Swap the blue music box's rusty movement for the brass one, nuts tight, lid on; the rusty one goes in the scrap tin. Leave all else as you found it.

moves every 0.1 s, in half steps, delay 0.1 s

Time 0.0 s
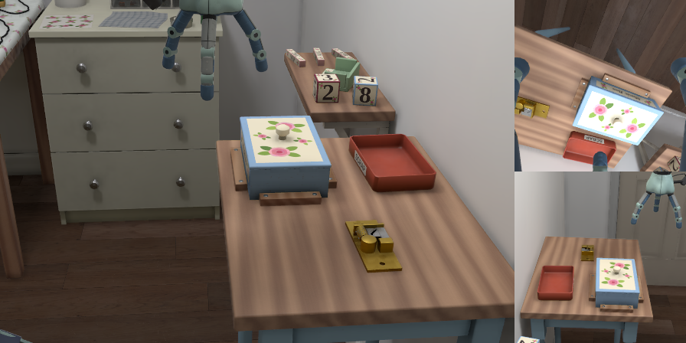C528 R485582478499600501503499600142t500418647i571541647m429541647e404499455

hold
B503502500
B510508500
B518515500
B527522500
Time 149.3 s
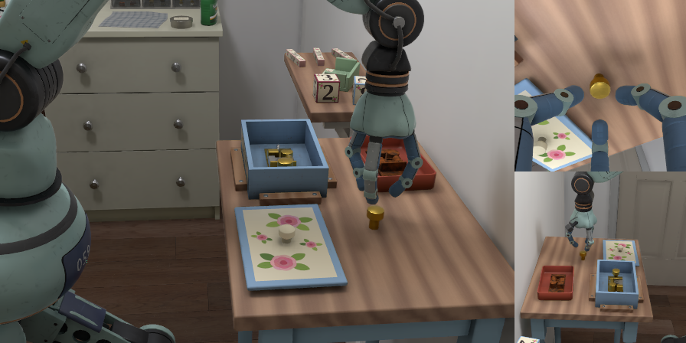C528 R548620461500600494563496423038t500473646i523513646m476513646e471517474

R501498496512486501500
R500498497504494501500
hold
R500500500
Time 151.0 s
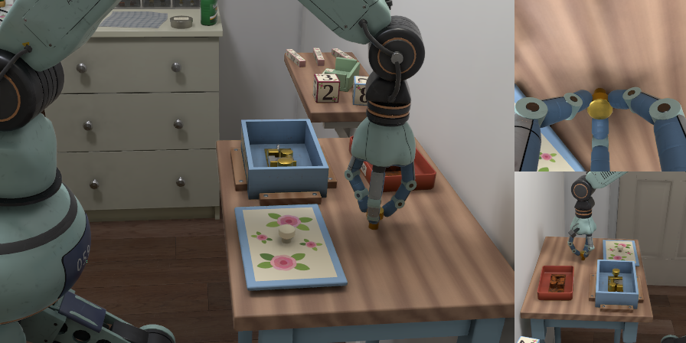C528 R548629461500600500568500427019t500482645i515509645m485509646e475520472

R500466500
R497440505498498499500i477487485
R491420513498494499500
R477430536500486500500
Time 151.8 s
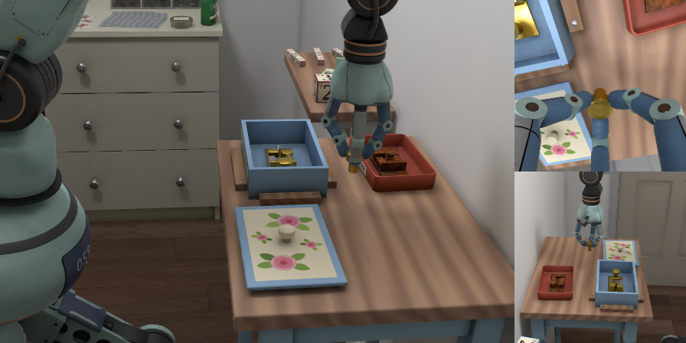C528 R537611478500600499583499445019t500483645i515509645m485509646e460508479

R446500587502466501500
R447500590502464501500
R445500589502464501500
R446500587502466501500
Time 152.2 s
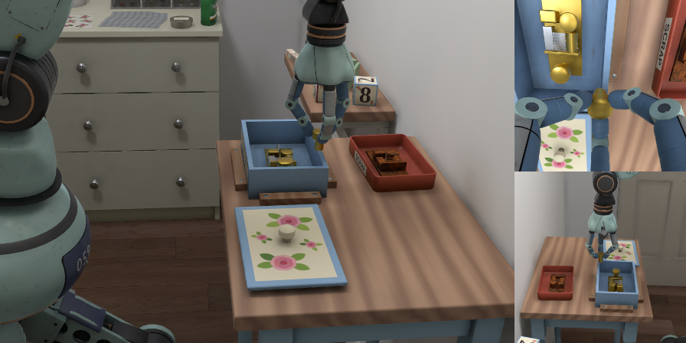C528 R525611497501600499595499469019t500483645i515509645m485509646e452504483

R447500585502468501500
R450510582502468501500
R454526575500470500500
R469536551500480500500t500518491i477486485
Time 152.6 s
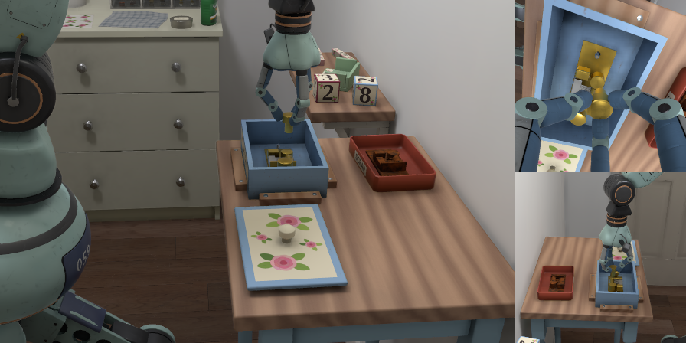C528 R514614515501600499600499492019t500483645i515509645m485509646e448502486

R484538526502490501500
R495526507
R499512502
hold
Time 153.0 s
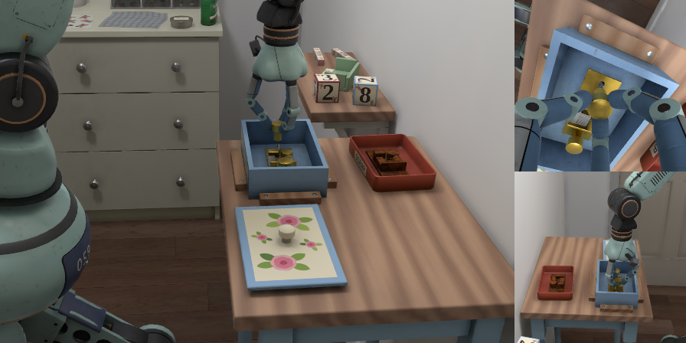C528 R512620518500600500600500496019t500482645i515509645m485509646e450504488

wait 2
R502502501
R503506500
R503510500
R500510500
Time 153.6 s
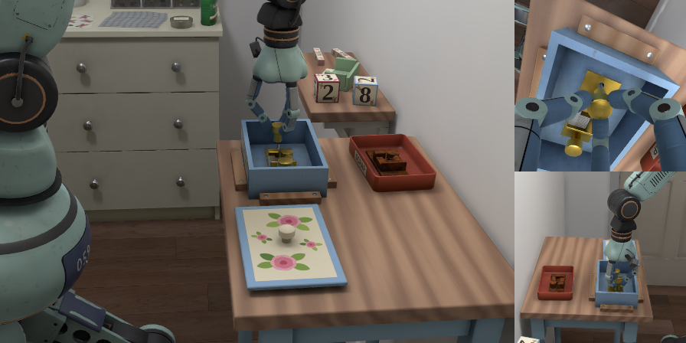C528 R512621518500600500600500496019t500482645i515509645m485509646e451504489

R500510500
R500510500
R500510500
R500510500
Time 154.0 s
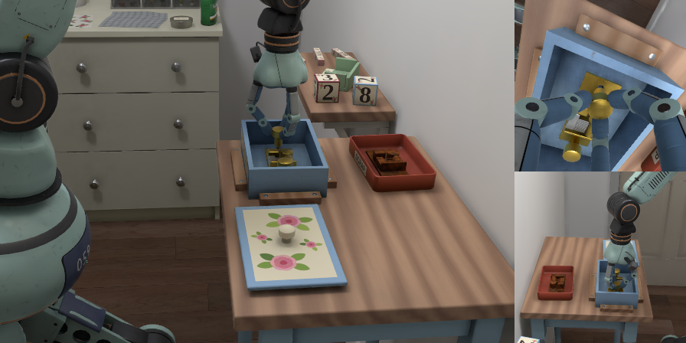C528 R512623518500600500600500496019t500482645i515509645m485509646e453505489

R500510500
R500510500
R500510500
R500510500
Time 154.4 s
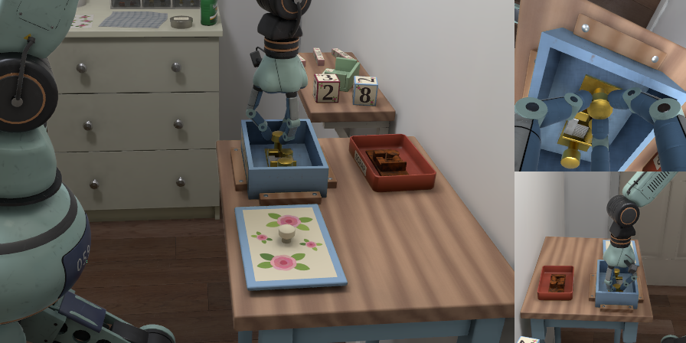C528 R512625518500600500600500496019t500482645i515508645m485509646e454505490

R500500500
hold
hold
hold
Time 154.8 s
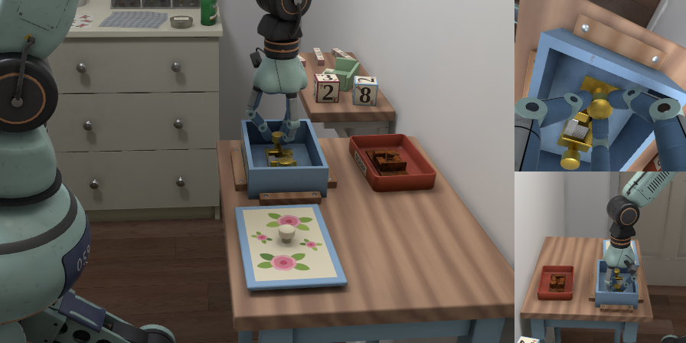C528 R512625518500600500600500496019t500482645i515508645m485509645e454505490

Ri477485484m523485484
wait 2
R500500500500532500500
R500500500500576500500
R500500500500602500500
R500500500501610498500
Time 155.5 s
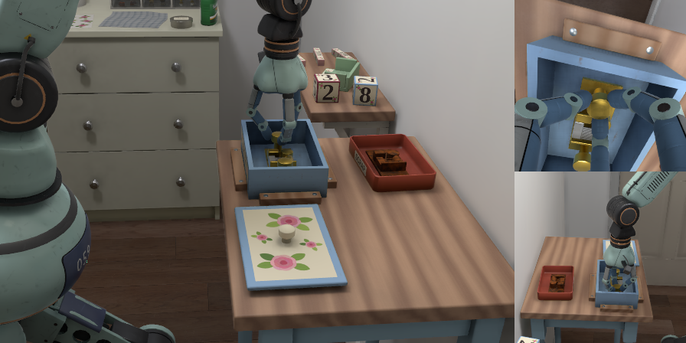C528 R512625518500600499592500461019t500482645i515508645m485509645e454505490

R500500500501610498500
R500500500501610498500
R499500502500612500500
R499500502500608500500
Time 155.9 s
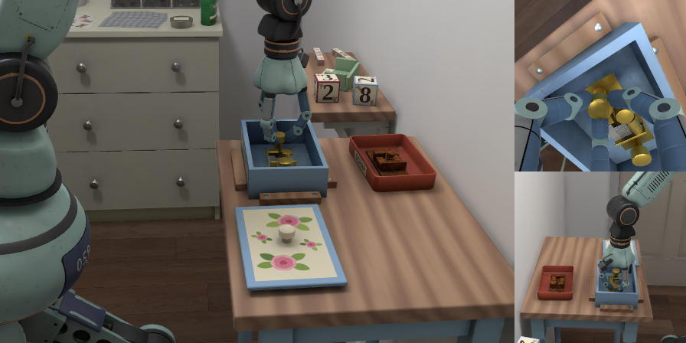C528 R512625518500600500534500406019t500482645i515508645m485509645e454505490

R499500502501610498500
R499500502501610498500t500517491i479487486m521486486
R499500502501612498500t500508497i490494495m510494495
R500502503500606500500t500499500i500501500m499500500
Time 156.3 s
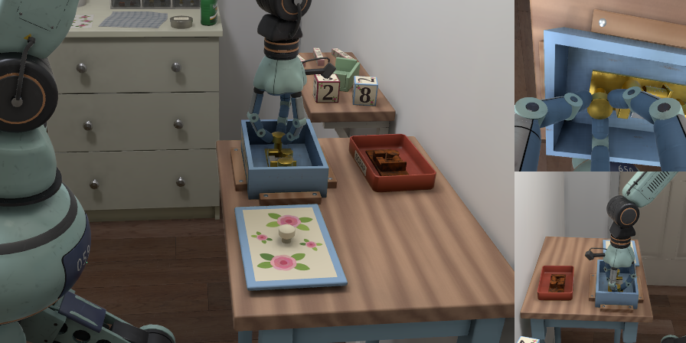C528 R512625518500600500453500412019t500482645i515508645m485509645e454505490

R500502503502576501500t500497500i502501500m498501500
Rt500496500i502502500m496501500
R500502500500474500500m497500500
R500500500498424499500t500499500
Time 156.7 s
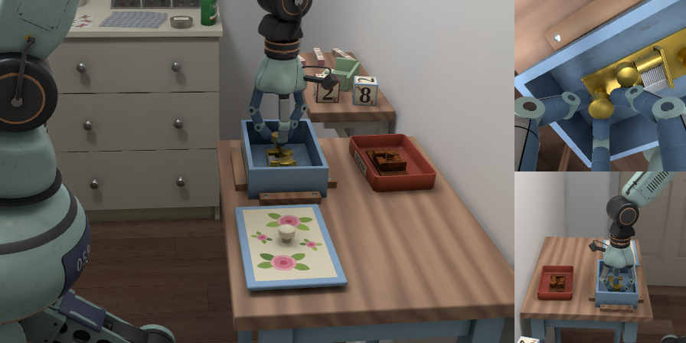C528 R512625518500600500422500438026t500479646i518510646m482511646e454505490

R500500500500398500500
R500500500500390500500
R500502500500390500500
R499500502499392502500t500499500i502501500m499501500
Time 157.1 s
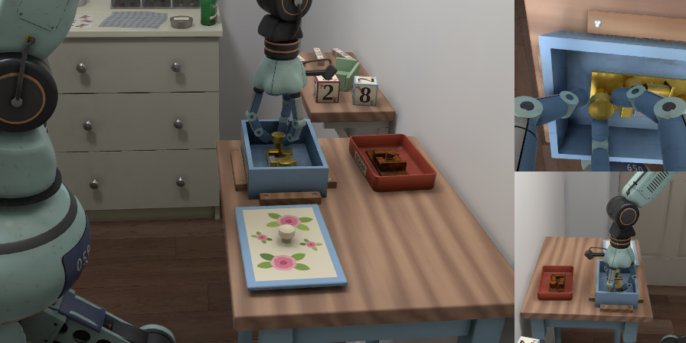C528 R512625518500600500486500401027t500478646i519511646m481511646e454505490

R500500500499392502500t500498501m498501501
R500500500500390500500
R500502500500390500500t500498501i501501501
R500500500500390500500t500502500i499500501m502499500
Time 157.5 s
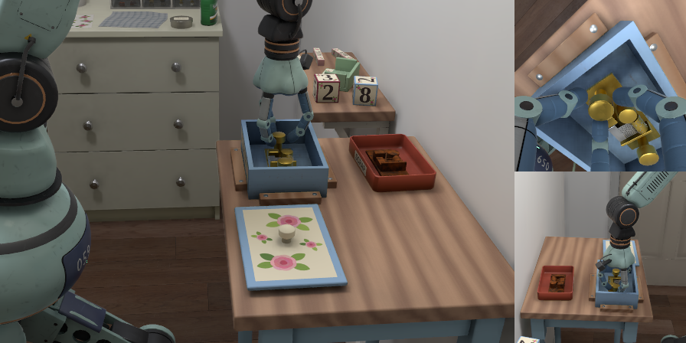C528 R512626519500600500563500422031t500477646i520512646m480511647e454505490

R500500500500392500500t500505500i497498501m505498500
R500500500500392500500i496498500
R500502500500422500500t500505500i495497500m504498500
R502500501500468500500t500502499i496498498m505498498
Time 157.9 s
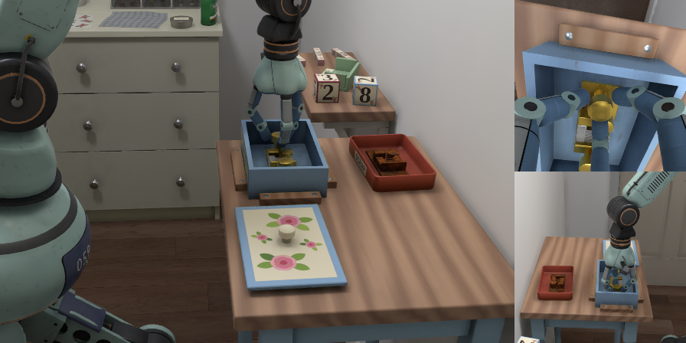C528 R512626518500600500599500490025t500481647i518510647m482510647e454505490

Rt500509496i488493494m514493493
Rt500513492i483490489m520490488
Rt500513494i485491491m519491490
R500500500500532500500t500512494
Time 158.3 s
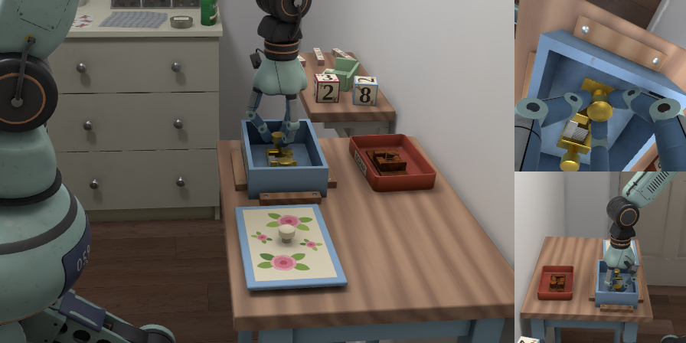C528 R512626519500600500600500496020t500482646i515508645m483509646e454505490

R500500500500576500500t500513494i485492491m519491489
R499498502500604500500t500509496i488494494m515492492
R499498502500608500500t500510495i486494493m516491491
R500500500501608498500t500511494i485493491m517490490
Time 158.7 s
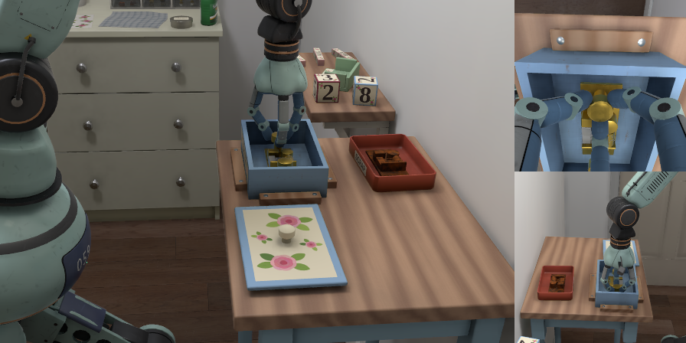C528 R512626519500600500581500442020t500483645i516508646m484509646e454506490

R500500500501608498500t500513494i483492490m519489489
R499498502500608500500m518489489
R499498502500608500500t500512494i483492491
R499500502501612498500
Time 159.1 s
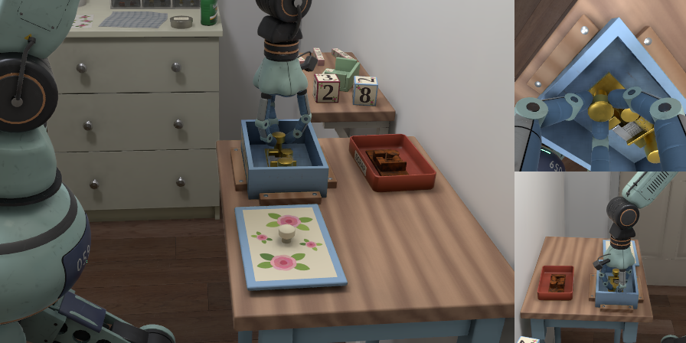C528 R512626519500600500514500401020t500483645i516508645m484510646e454506490

R500498500501610498500t500510495i485493492m516489491
R499498502502610501500t500505498i493497497m507495497
R499500502502608501500t500499500i500501500m499500500
R499500502500578500500t500497500i502501500m497501500
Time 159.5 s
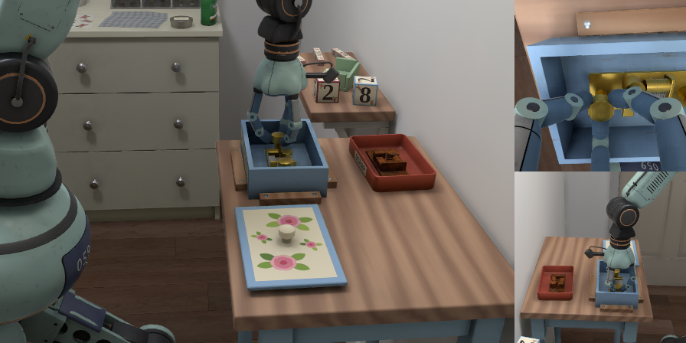C528 R512626518500600500445500416020t500483645i516509646m484510646e454506490

Rt500496500i502502500m496501500
R499500502500474500500m497501500
R498500499500424500500
R498500499500396500500
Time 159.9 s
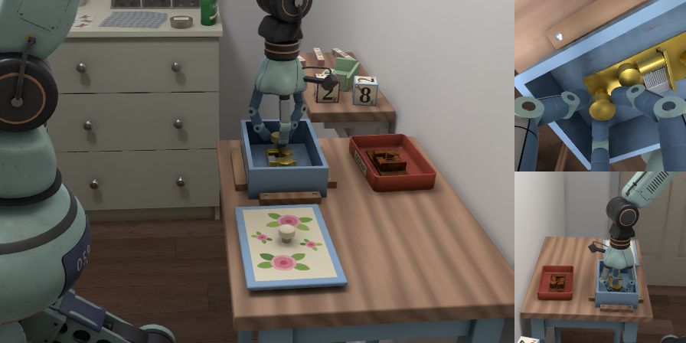C528 R512626519500600500431500427028t500479646i519511646m480511646e454505490

R500500500500390500500
R502500501500392500500
R500500500500392500500t500499500i501500500
R500500500500388500500
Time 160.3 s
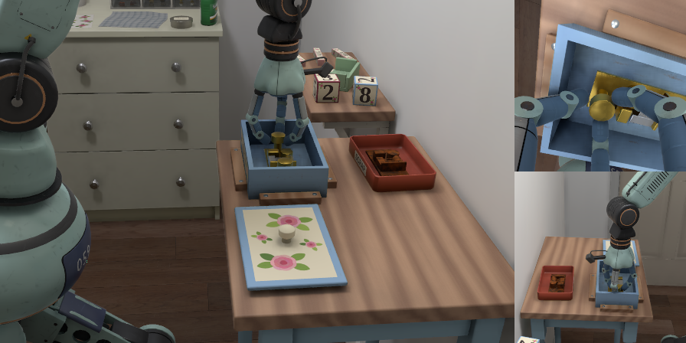C528 R512626519500600500505500400028t500479645i519511646m480512646e454505490

R500500500497388500500t500498501
R500500500497390500500i501501500m499500500
R500500500500390500500t500500501i499500501m501499500
R500500500500390500500t500504500i497499500m504498500
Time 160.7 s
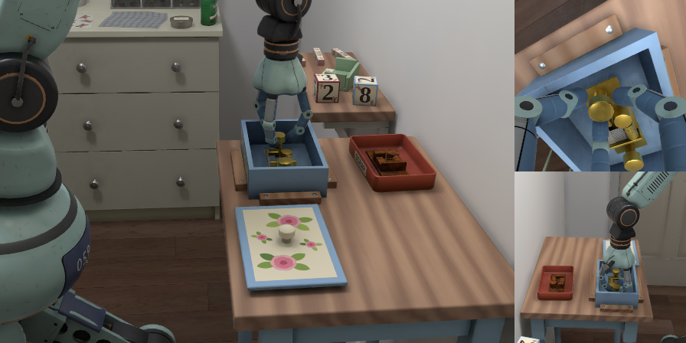C528 R512626519500600500577500437030t500477646i520511646m480512646e454505490

R500500500500394500500
R500500500499424502500t500505500i496498500m504498500
R500500500499468502500i496498500m500501500
R502500501t500503499i496498499m505498498
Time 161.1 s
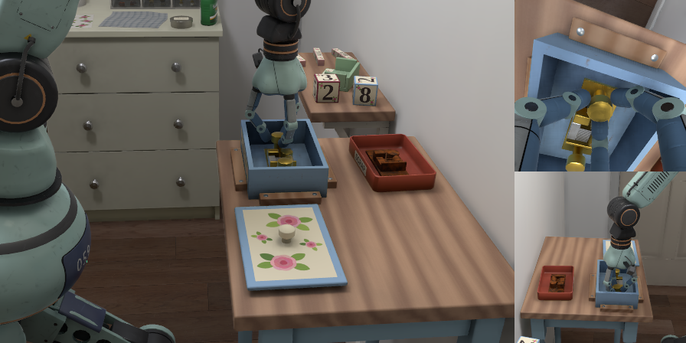C528 R512626519500600500600500496024t500481647i517510646m482510647e454505490

Rt500506497i493496496m510495495
R500500500500502500500t500509495i489494493m515492492
R500500500501534498500t500509495
R500498500501576498500
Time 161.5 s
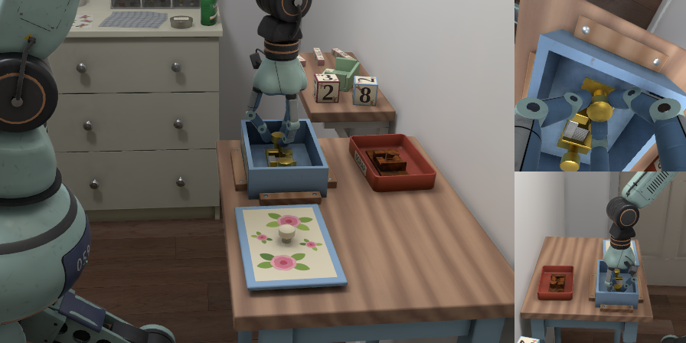C528 R512626519500600500600500493021t500482646i515509645m483509646e454505490

R500498500500602500500i490495495m513493494
R502498501500610500500t500509496i488494494m514491493
R500498500501610498500t500511495i486493493m516490492
R500498500501608498500t500512494i484493491m517489490
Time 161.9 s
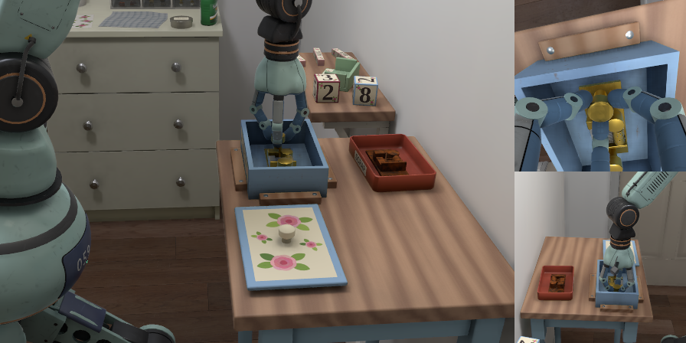C528 R512626519500600500569500427021t500482645i516508645m483510646e454506490

R500498500500610500500
R500498500500610500500i483493491m517488490
R499498502501608498500t500512494
R499498502501608498500t500511495i485494492m515489491
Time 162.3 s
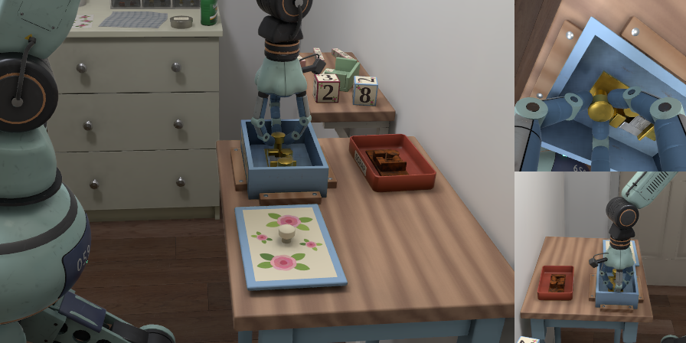C528 R512626518500600500493500400020t500483645i516508645m484510646e454506490

R499498502501610498500t500505498i493497497m507495497
R499498502500610500500t500499500i501500500m499500500
R499498502500576500500t500497500i502501500m498501500
R499500502500532500500t500497500i502502500m496501500
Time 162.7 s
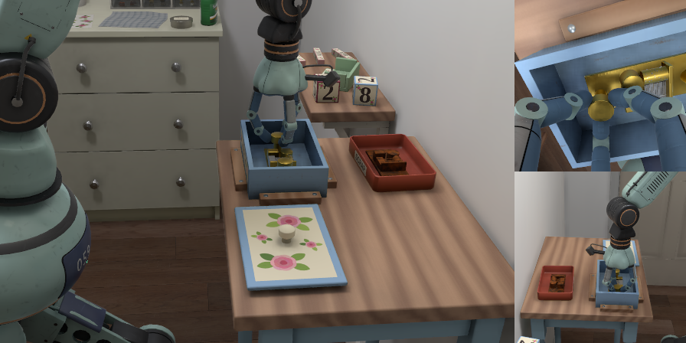C528 R512626519500600500424500435023t500481646i518508646m484511646e454506490

R500500500500474500500m497501500
R500500500500424500500
R500500500500398500500t500499500
R500500500500390500500t500498500i501501500m499500500
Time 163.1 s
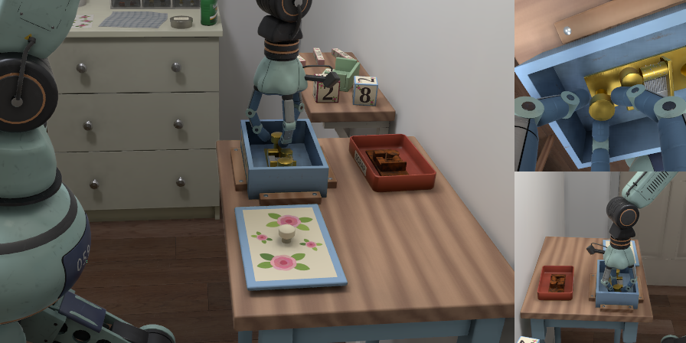C528 R512626519500600500448500415028t500479646i519510646m480512646e454505490

R500500500500392500500i501502500m499500500
R500500500499392502500t500498501i501502501
R500500500499390502500t500497501
R500500500500392500500
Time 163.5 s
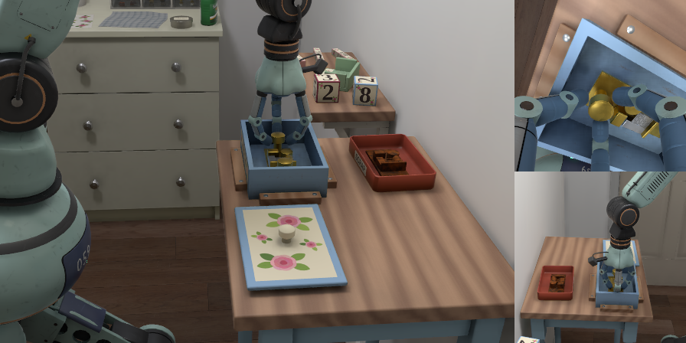C528 R512626519500600500527500404030t500478646i520512646m480512646e454506490

R500500500500392500500
R500500500500392500500t500502500i498499500m501499500
R500500500500390500500t500505500i495497500m504498500
R500500500497392500500
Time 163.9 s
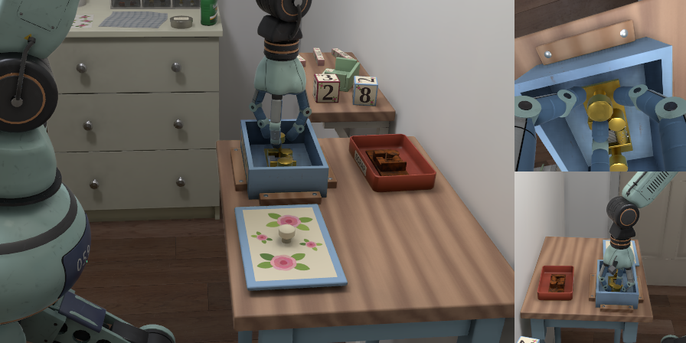C528 R512626519500600500588500453031t500477646i520512647m480512646e454505490

R500500500497422500500t500505500i495497500m504498500
R500500500500466500500t500504500m501499500
Rt500503498i495497497m505498497
Rt500507496i490494494m511495494
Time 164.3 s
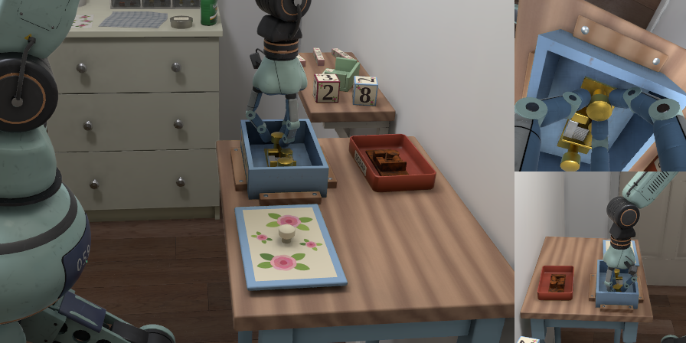C528 R512626519500600500600500497023t500481647i516509647m482510647e454505490

R500500500500502500500t500510495i487492492m514493493
R500500500500534500500
R500498500500578500500
R500498500500602500500t500509496i488494494
